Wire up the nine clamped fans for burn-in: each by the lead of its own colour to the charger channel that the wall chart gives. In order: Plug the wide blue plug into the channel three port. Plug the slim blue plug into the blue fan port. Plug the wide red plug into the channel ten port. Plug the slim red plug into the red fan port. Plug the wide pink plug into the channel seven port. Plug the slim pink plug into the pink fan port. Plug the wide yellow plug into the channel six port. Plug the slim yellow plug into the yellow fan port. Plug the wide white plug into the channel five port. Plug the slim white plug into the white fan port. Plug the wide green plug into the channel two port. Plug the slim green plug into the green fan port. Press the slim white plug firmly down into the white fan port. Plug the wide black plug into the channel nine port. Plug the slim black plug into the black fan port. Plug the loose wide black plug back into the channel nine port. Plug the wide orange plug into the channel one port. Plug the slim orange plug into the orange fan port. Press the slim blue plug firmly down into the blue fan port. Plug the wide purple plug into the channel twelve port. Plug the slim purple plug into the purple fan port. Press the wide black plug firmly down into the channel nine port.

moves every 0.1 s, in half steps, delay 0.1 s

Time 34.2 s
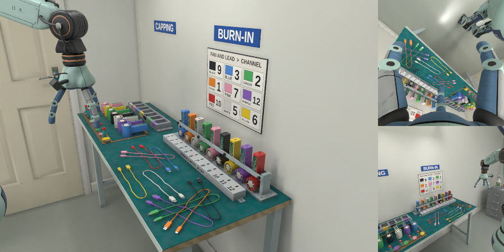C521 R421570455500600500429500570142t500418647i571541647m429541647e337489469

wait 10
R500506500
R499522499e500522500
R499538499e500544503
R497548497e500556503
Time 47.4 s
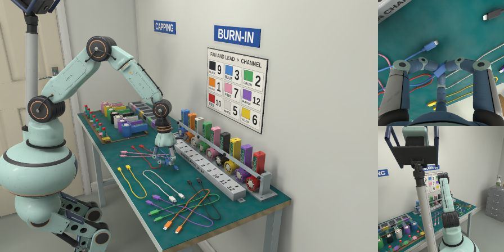C521 R474659547508599487452492412017t500484632i515509631m487508632e408537569

R496424504500482500500
R494406508499466501500
R491396514497450500500i496498498
R488394519496438501500t500505497m506494495
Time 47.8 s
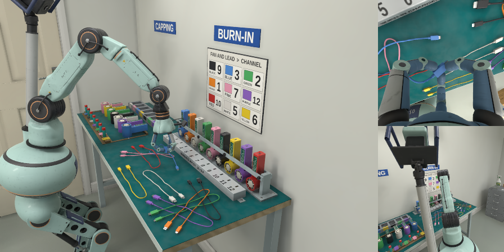C521 R473644548509599488465492407017t500484632i515509631m487508632e400529570

R485398522496432501500i495498497m507494495
R486408523493432501500t500506497i494497497
R486414523493430501500
R485420525492430500500m507494495
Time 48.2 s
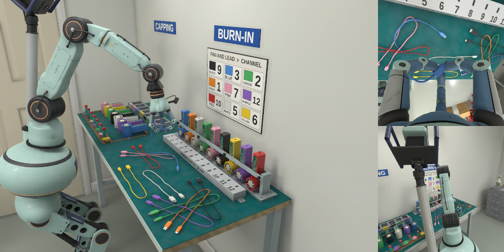C521 R470619553516598490519487403016t500484632i515509631m487508632e386519573

R485422525492430500500
R485426525490432501500
R486428523489430500500
R488430522487432498500
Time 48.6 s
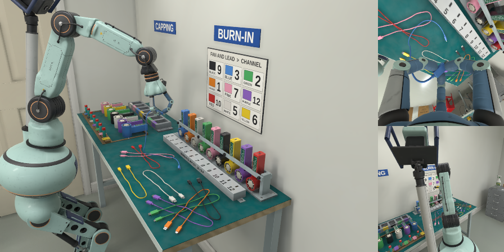C521 R467602559521597492565480427016t500484632i514508631m487508632e374513575

R486426521486430497500
R486426521486430497500
R488428519486432497500
R489426518483432496500
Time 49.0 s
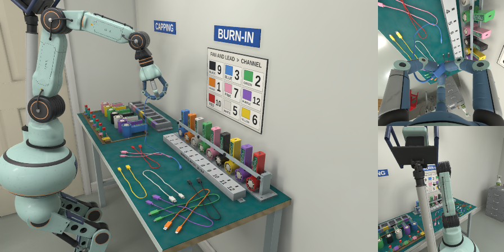C521 R464587563527596495592472471016t500484632i514508631m487508632e363510577

R489424518483432496500
R489420518482432495500
R489418515480432496500
R489414515479432495500
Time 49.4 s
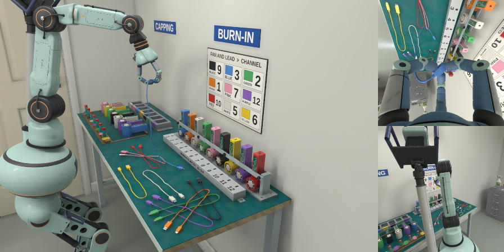C521 R462569567533594497592468524016t500484632i514508631m487508632e355508578

R492410515479434495500
R491402517478434493500
R491388517478436493500
R489382515478442493500i494498496m507493495
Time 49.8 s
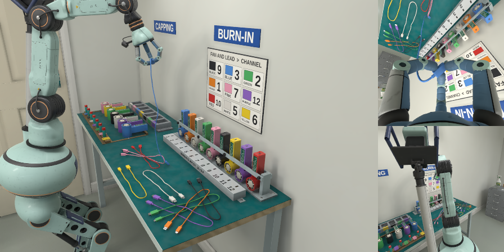C521 R459549571538592499567473569016t500484632i514508631m487508632e351508579

R492392515485462495500
R494412514493484498500
R495430510
R497452506
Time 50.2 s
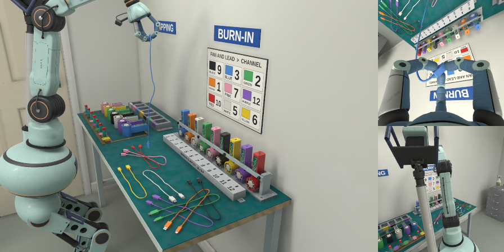C521 R457526574541591500547479586016t500484632i514509631m487508632e354508578

R498474504
Rt500504497i496498497m506493495
Rt500503498i497499498m504494496
hold
